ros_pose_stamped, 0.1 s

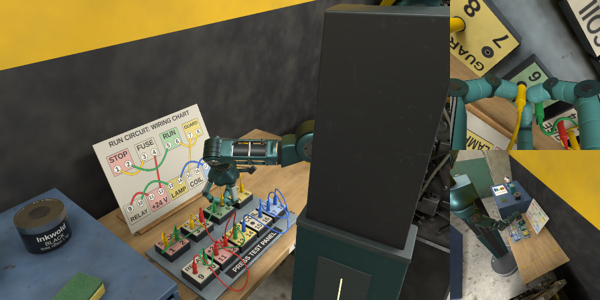R -10 425 58, -1 6 -100, -98 -19 0, 15, tips 0 -18 137, 9 5 134, -15 9 137. Base. Camera -763 -89 757, 73 48 -48, 53 -85 -4
pose: {position: {x: -0.0098, y: 0.4247, z: 0.0578}, orientation: {x: -0.770, y: 0.637, z: 0.024, w: 0.021}}
gripper: {position: 0.0146}
thumb: {thumb_x: 0.0000, thumb_y: -0.0183, thumb_z: 0.1368}
index: {index_x: 0.0094, index_y: 0.0054, index_z: 0.1339}
middle: {middle_x: -0.0153, middle_y: 0.0088, middle_z: 0.1370}
base: {forward: 0.0000, left: 0.0000, turn_left: 0.000}

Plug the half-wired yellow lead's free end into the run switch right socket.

pose: {position: {x: -0.0092, y: 0.4266, z: 0.0592}, orientation: {x: -0.770, y: 0.637, z: 0.020, w: 0.015}}
gripper: {position: 0.0177}
thumb: {thumb_x: 0.0000, thumb_y: -0.0185, thumb_z: 0.1368}
index: {index_x: 0.0139, index_y: 0.0079, index_z: 0.1359}
middle: {middle_x: -0.0157, middle_y: 0.0091, middle_z: 0.1370}
